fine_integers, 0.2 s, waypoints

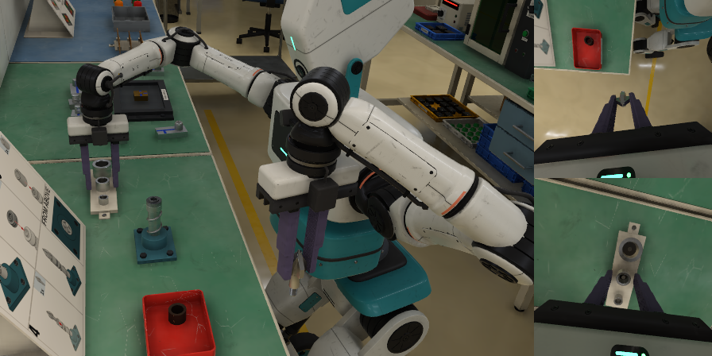R 490 -292 29, 0 0 -100, -100 8 0, 50. L 306 346 240, -1 1 -100, -100 -8 0, 29. Base. Camera 631 879 747, -38 -77 -51, -92 39 9
48958,-29191,2895,21329,-23042,45,5000,30606,34555,23952,-23077,21300,133,2929,0,0,0

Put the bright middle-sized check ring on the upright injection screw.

48950,-29183,2902,21334,-23042,41,1000,30600,34551,24000,-23076,21299,132,28,3,3,1
